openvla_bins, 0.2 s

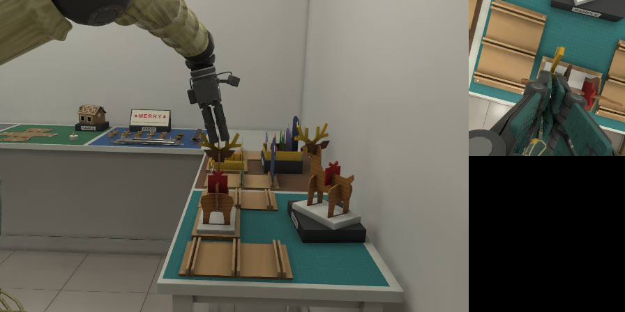R -41 -54 1044, 22 94 25, -2 26 -96, 3. Camera 428, 3 -97 -25

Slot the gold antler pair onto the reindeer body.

128 128 128 128 128 127 0
